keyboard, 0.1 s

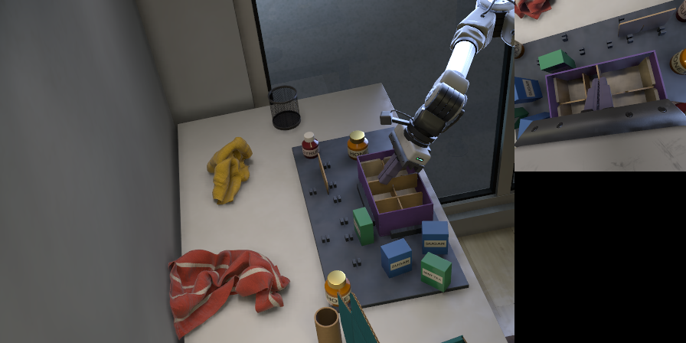R 129 1004 1074, -59 80 -7, -11 0 99, 1. Base. Camera 1094, -11 65 75, 99 16 0

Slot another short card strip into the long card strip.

> f6 x1
